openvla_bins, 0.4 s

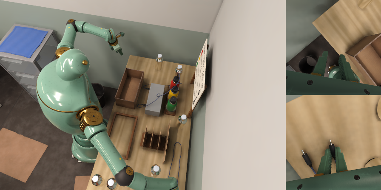R 144 588 1212, -2 50 87, -94 -29 15, 11. L -173 -336 1506, 28 36 89, 42 78 -45, 28. Base. Camera 1355, 2 -50 -87

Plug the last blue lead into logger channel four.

129 123 117 126 129 126 0 128 128 128 128 128 128 64 128 128 128
